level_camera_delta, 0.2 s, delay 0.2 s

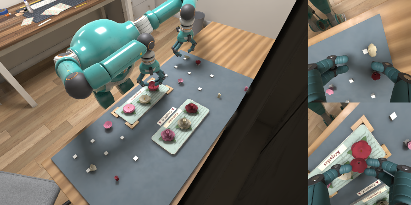R -56 642 650, 3 100 1, 98 -3 21, 27, tips 0 -24 129, 12 22 130, -12 17 130. L 122 651 894, -3 100 -1, 91 3 41, 46, tips 0 32 130, 12 -31 131, -12 -31 130. Base. Camera 715, -6 77 64, 100 7 0

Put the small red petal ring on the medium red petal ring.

R508503509500501500498t500501499i500500500m500498499 L514512519500467500501t500500500i500500500m500501500 B500500500
